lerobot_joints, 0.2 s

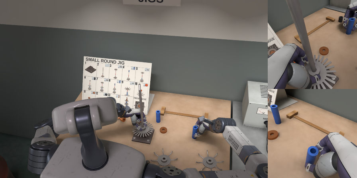R joints 59 65 -72 96 95 -38 14, 569 -261 34, -11 45 -88, 97 25 0, 8, tips 15 31 124, 15 63 125, 7 45 63, -10 43 56, -22 42 51. L joints 54 36 -62 110 57 -59 51, 519 4 70, -18 -42 -89, -92 39 0, 12, tips 16 -29 124, 16 -67 126, 6 -45 63, -10 -43 56, -22 -42 51. Torso joints 632. Base. Camera -361 -301 1075, 73 27 -63, 29 -95 -8
{"right_j1.pos": 59.1, "right_j2.pos": 65.3, "right_j3.pos": -72.2, "right_j4.pos": 95.7, "right_j5.pos": 95.4, "right_j6.pos": -38.4, "right_j7.pos": 14.4, "right_grip.pos": 8, "right_thumb_x.pos": 15.1, "right_thumb_y.pos": 31.2, "right_thumb_z.pos": 124.1, "right_index_x.pos": 15.2, "right_index_y.pos": 62.9, "right_index_z.pos": 125.4, "right_middle_x.pos": 6.8, "right_middle_y.pos": 44.6, "right_middle_z.pos": 62.7, "right_ring_x.pos": -10.0, "right_ring_y.pos": 43.0, "right_ring_z.pos": 55.8, "right_little_x.pos": -21.8, "right_little_y.pos": 41.5, "right_little_z.pos": 51.0, "left_j1.pos": 53.8, "left_j2.pos": 36.1, "left_j3.pos": -61.7, "left_j4.pos": 109.7, "left_j5.pos": 56.8, "left_j6.pos": -59.3, "left_j7.pos": 51.0, "left_grip.pos": 12, "left_thumb_x.pos": 16.0, "left_thumb_y.pos": -29.1, "left_thumb_z.pos": 124.3, "left_index_x.pos": 15.6, "left_index_y.pos": -66.6, "left_index_z.pos": 125.5, "left_middle_x.pos": 6.4, "left_middle_y.pos": -45.3, "left_middle_z.pos": 62.7, "left_ring_x.pos": -10.0, "left_ring_y.pos": -43.1, "left_ring_z.pos": 55.9, "left_little_x.pos": -21.8, "left_little_y.pos": -41.6, "left_little_z.pos": 50.8, "t1.pos": 631.6, "forward.pos": 0.0, "left.pos": 0.0, "turn_left.pos": 0.0}

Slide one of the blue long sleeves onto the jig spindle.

{"right_j1.pos": 59.1, "right_j2.pos": 65.3, "right_j3.pos": -72.2, "right_j4.pos": 95.7, "right_j5.pos": 95.4, "right_j6.pos": -38.4, "right_j7.pos": 14.4, "right_grip.pos": 0, "right_thumb_x.pos": 16.1, "right_thumb_y.pos": 45.4, "right_thumb_z.pos": 120.2, "right_index_x.pos": 17.1, "right_index_y.pos": 48.2, "right_index_z.pos": 120.5, "right_middle_x.pos": 6.8, "right_middle_y.pos": 44.6, "right_middle_z.pos": 62.7, "right_ring_x.pos": -10.1, "right_ring_y.pos": 43.3, "right_ring_z.pos": 55.6, "right_little_x.pos": -21.1, "right_little_y.pos": 40.8, "right_little_z.pos": 51.1, "left_j1.pos": 53.8, "left_j2.pos": 36.0, "left_j3.pos": -61.7, "left_j4.pos": 109.7, "left_j5.pos": 56.8, "left_j6.pos": -59.4, "left_j7.pos": 51.0, "left_grip.pos": 0, "left_thumb_x.pos": 17.1, "left_thumb_y.pos": -43.5, "left_thumb_z.pos": 120.2, "left_index_x.pos": 17.1, "left_index_y.pos": -52.9, "left_index_z.pos": 121.9, "left_middle_x.pos": 6.5, "left_middle_y.pos": -44.5, "left_middle_z.pos": 63.2, "left_ring_x.pos": -10.3, "left_ring_y.pos": -42.5, "left_ring_z.pos": 56.1, "left_little_x.pos": -21.1, "left_little_y.pos": -40.7, "left_little_z.pos": 51.5, "t1.pos": 631.7, "forward.pos": 0.0, "left.pos": -0.2, "turn_left.pos": 0.0}
